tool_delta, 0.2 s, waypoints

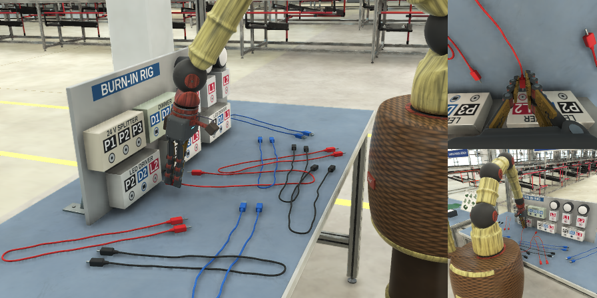R -144 511 1187, -20 98 8, -38 0 -93, 14. Camera 558, -1 35 94, 100 4 0

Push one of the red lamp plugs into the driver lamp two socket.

R498501500500500500486
